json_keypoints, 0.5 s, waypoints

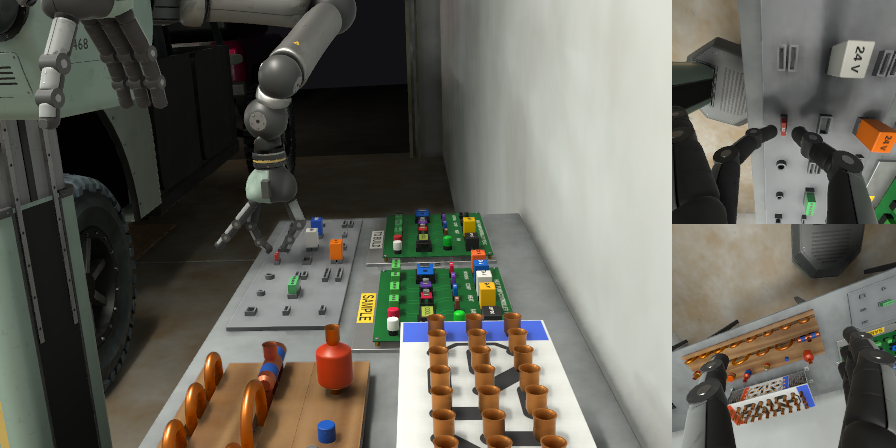R 404 -359 374, 0 0 -100, 0 100 0, 126, tips 0 -75 145, 23 74 147, 0 74 147, -23 74 147. L 316 183 45, 0 0 -100, 97 25 0, 15, tips 0 18 145, 23 -102 130, 0 -15 146, -23 -101 131. Base. Camera 929 -999 448, -37 89 -27, 93 37 -6
{"right": {"points": [404.6, -358.6, 494.2, 404.3, -431.8, 374.3, 404.3, -285.7, 374.1], "thumb": [0.0, -75.3, 145.1], "index": [23.0, 73.7, 146.7], "middle": [0.0, 73.7, 146.7], "ring": [-23.0, 73.7, 146.7]}, "left": {"points": [316.5, 182.5, 165.2, 333.2, 187.0, 45.2, 298.8, 178.1, 45.3], "thumb": [0.0, 18.0, 144.5], "index": [23.0, -102.1, 129.7], "middle": [0.0, -15.2, 146.5], "ring": [-23.0, -101.2, 130.5]}, "base": [0.0, 0.0, 0.000]}

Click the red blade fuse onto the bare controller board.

{"right": {"points": [404.6, -359.2, 494.0, 404.5, -432.4, 374.1, 404.5, -286.3, 373.9], "index": [23.0, 73.6, 146.8], "middle": [0.0, 73.6, 146.8], "ring": [-23.0, 73.6, 146.8]}, "left": {"points": [316.4, 181.6, 153.4, 325.7, 184.1, 33.3, 306.3, 179.1, 33.4], "thumb": [0.0, 10.8, 144.5], "index": [23.0, -102.5, 129.5], "middle": [0.0, -6.1, 146.6], "ring": [-23.0, -102.7, 129.5]}, "base": [-0.6, -0.4, 0.000]}
